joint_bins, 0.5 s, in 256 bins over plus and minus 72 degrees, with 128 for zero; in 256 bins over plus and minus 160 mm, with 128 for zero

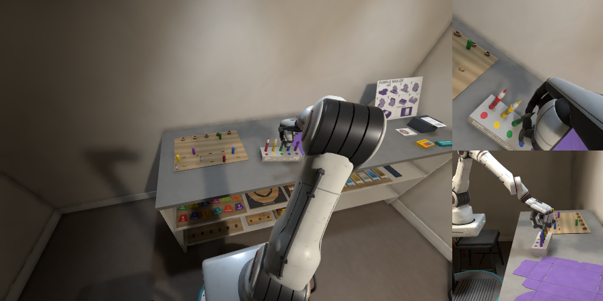R joints 38 22 101 32 29 -68, 627 -349 911, 5 -6 -100, 98 -18 6, 1, tips 24 49 153, 27 78 155, 10 64 89, -15 61 79, -31 59 72. Torso joints 448. Base. Camera 20 136 1519, 70 -17 -69, -24 -97 0

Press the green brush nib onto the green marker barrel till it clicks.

128 126 126 121 132 134 0 128 128 128 128 128 128 128 128 128 128 128 128 128 128 128 129 128 128 128
